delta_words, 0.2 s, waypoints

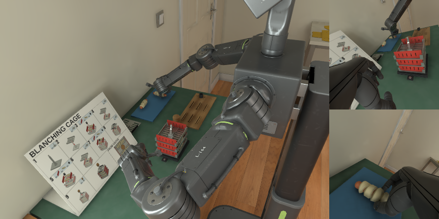R -58 827 1285, -20 94 29, 42 -18 89, 14, tips 13 22 104, 13 59 105, 5 37 61, -8 34 54, -18 33 49. L -100 722 667, 28 93 23, 32 14 -94, 18, tips 14 -18 90, 14 -61 91, 5 -36 62, -8 -34 56, -18 -33 50. Base. Camera 855, -3 59 81, 100 5 0

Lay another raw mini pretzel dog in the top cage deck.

R up 2 near 1 close 14t501511497i501490497m500500497r500500498l501500498 L right 0 open 1t500500500i500500500m500500500r500500500l500500500 B500500500
